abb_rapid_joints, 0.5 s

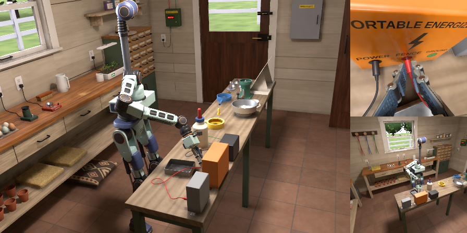R joints 76 95 66 101 33 -53 48, 606 -311 62, 57 -35 -74, -4 -92 39, 13. Torso joints 443. Base. Camera 1121 -1833 1078, -37 84 -40, 93 37 -7
MoveAbsJ [75.6,95.3,65.7,100.9,33.4,-53.5,47.5], vmax, fine, tool0;
g_MoveTo 12.6;
Set_torso [443.3];
Set_base [0.0,0.0,0.0];

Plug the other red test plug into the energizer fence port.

MoveAbsJ [74.0,95.4,66.0,98.9,33.9,-52.6,47.0], vmax, fine, tool0;
g_MoveTo 0.4;
Set_base [0.1,0.0,0.0];
